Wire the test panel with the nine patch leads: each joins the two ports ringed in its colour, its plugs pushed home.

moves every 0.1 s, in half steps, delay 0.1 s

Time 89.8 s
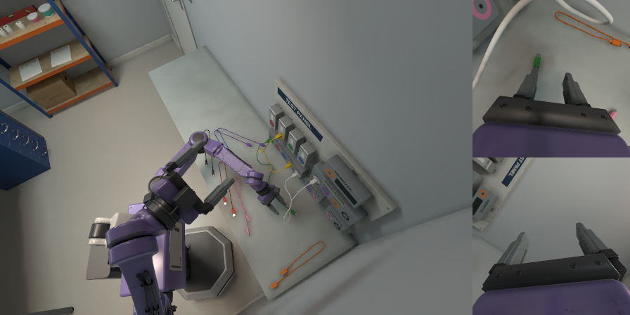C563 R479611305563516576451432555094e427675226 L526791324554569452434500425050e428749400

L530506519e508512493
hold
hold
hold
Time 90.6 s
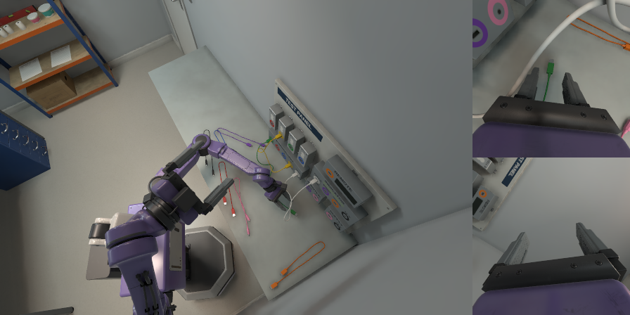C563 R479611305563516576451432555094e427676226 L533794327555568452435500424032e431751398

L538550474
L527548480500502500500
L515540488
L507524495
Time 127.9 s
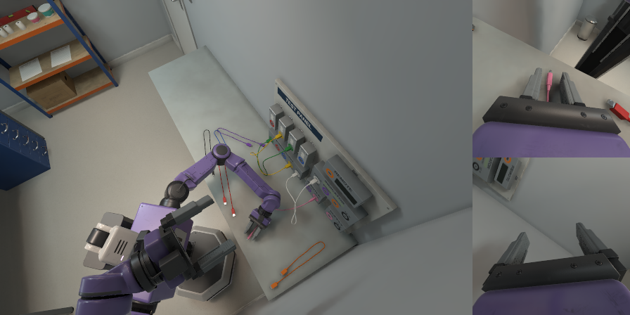C563 R483611273583516554469432567094e410676213 L483802294445550433423500564038e453759387

hold
L500500500500500500497
hold
L500500500500500500497
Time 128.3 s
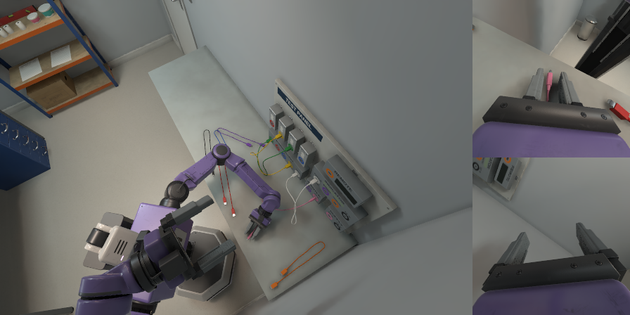C563 R483611273583516554469432567094e410676213 L483802294445550433423500564032e453759387

hold
L500500500500500500497
hold
L499500498500500500497
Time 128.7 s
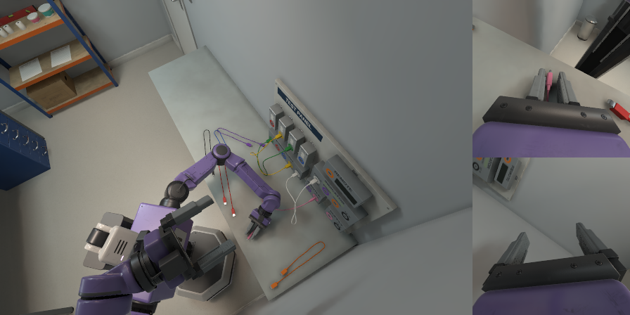C563 R483611273583516554469432567094e410676213 L483802294445550433423500564026e453759387

hold
L500498500500500500497
hold
L500500500500500500497
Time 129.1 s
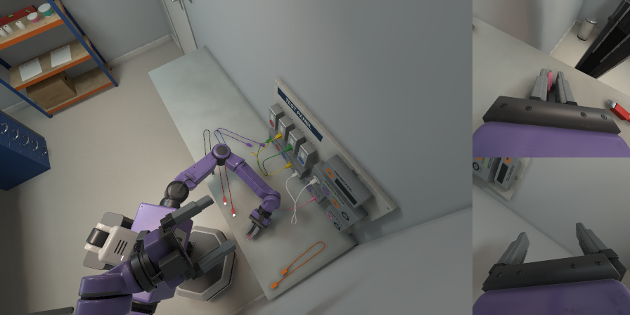C563 R483611273583516554469432567094e410676213 L483802294445550433423500564020e453759387

L500500500
L500500500500500500497
hold
L500500500500500500497
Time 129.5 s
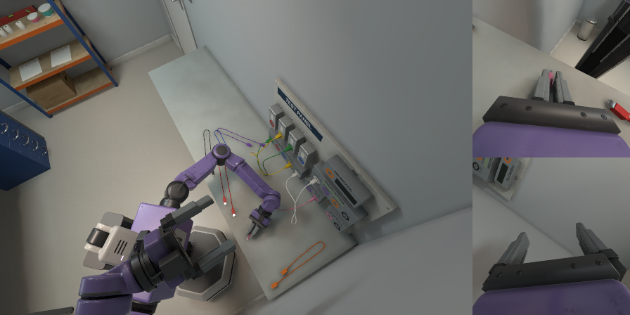C563 R483611273583516554469432567094e410676213 L483802294445550433423500564014e453759387

hold
hold
L500504500
L500510500
L500514500
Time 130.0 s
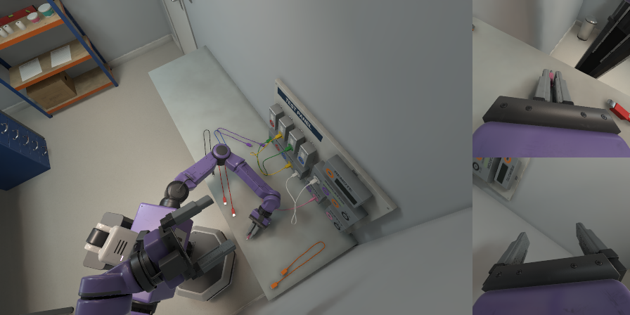C563 R483611273583516554469432567094e410676213 L483802294445550433423500564012e453759387

L500516500
hold
hold
hold
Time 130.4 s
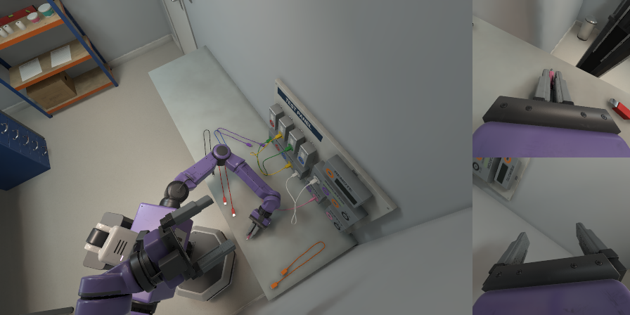C563 R482611273583516554469432567094e410675213 L483803294445549433423500564012e453760386

L499504498502500499494
L499504498502500499494
L499502498502500499494
hold
hold
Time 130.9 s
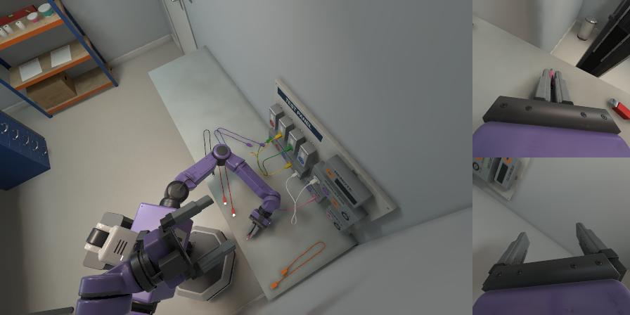C563 R483611273583516554469432567094e410676213 L483803294445550433423500564011e453760386

hold
hold
L500502500500500500514
hold
hold
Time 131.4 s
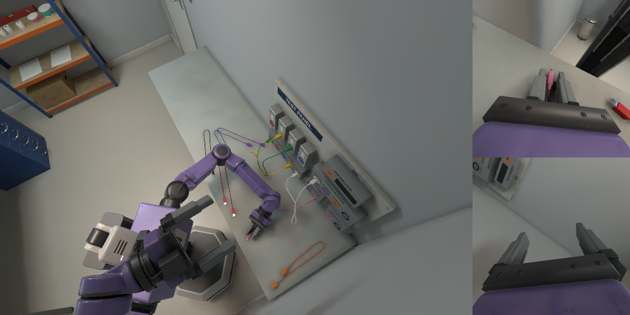C563 R483611273583516554469432567094e410676213 L483803294445550433423500564025e453760386

hold
L503490501
L506468506
L514448516
L525438529
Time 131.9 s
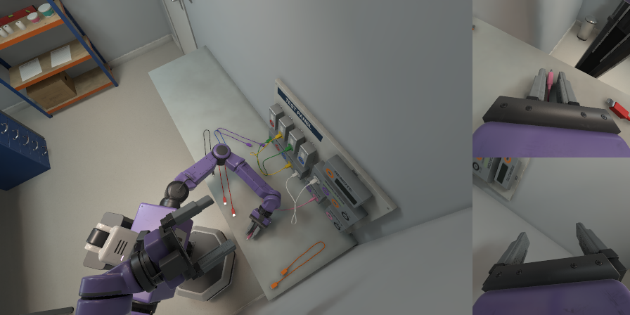C563 R483611273583516554469432567094e410676213 L483801294445550433423500564025e453759387

L529444534500500500525
L528456532
L519472525
hold
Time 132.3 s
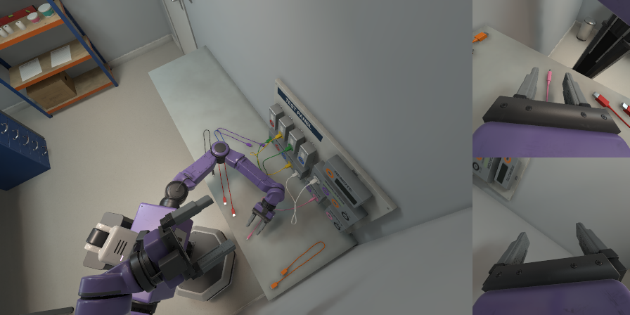C563 R483611273583516554469432567094e410676213 L488792300445550433423500564050e453756388

hold
L500498500
hold
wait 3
L490512489500500500475
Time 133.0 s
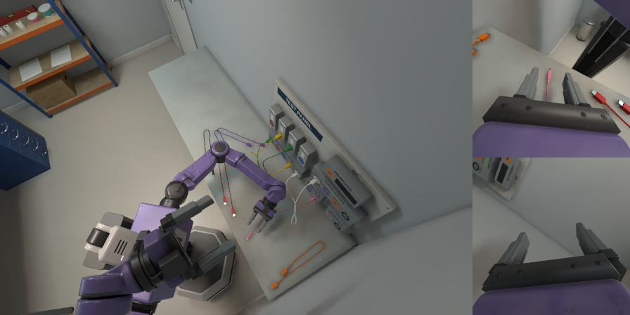C563 R483611273583516554469432567094e410676213 L489790301445550433423500564050e453755388

L482524479
L475536471500502500500
L475542471e502522493
L476546474
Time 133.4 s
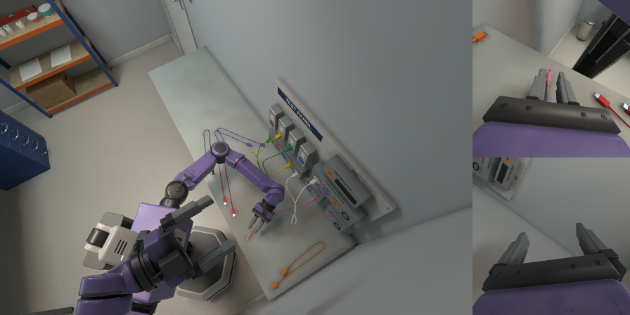C563 R483611273583516554469432567094e410676213 L487794298444550433423500564025e453756388

L479546478
L487540486
L493532492
L497520497
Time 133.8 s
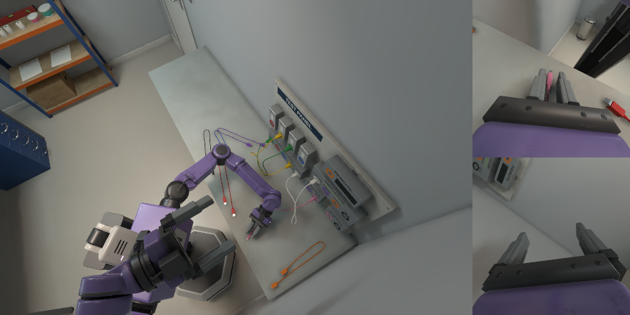C563 R483611273583516554469432567094e410676213 L483801294444550434424500564025e453760387

hold
hold
L500502500500502500476
hold
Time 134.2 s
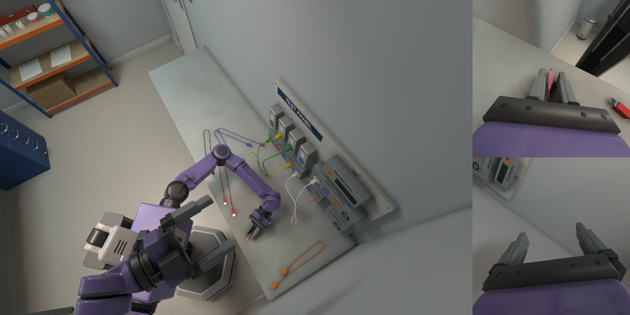C563 R482611273583516554469432567094e410676213 L483803294444550434423500564025e453760386

hold
hold
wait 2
L503478497502496499500
L511454496502490499500
